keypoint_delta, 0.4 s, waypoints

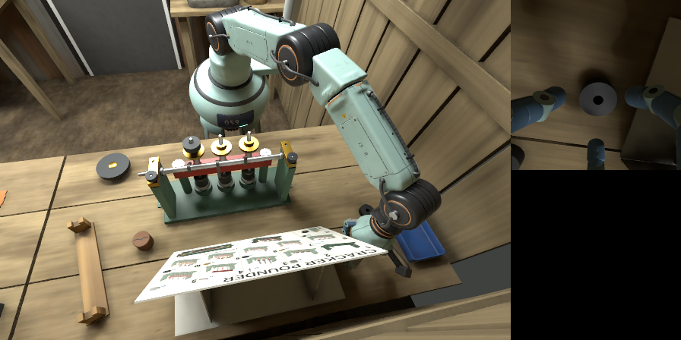R 291 638 190, -1 100 -4, -99 -1 13, 61, tips 0 -39 146, 34 19 146, -33 19 146. Base. Camera 685, 3 82 57, 100 -4 0

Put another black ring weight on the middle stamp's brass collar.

R498509498504499495496500499t500499500i500500500m500500500 B500500500
